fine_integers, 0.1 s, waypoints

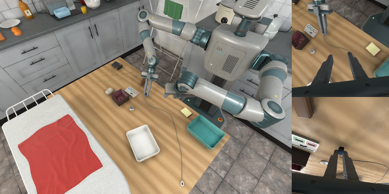R 508 -355 33, 60 25 -76, -39 92 0, 15. L 565 -114 258, -22 -39 -90, -69 71 -14, 44. Camera 1068 155 948, -46 -42 -78, -67 74 -1
50752,-35534,3321,-4874,23951,1815,1462,56478,-11412,25761,10034,-25694,4105,4400

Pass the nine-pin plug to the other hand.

51041,-34391,8294,-7019,23395,2724,33,56233,-12720,24562,11440,-24398,4691,4400
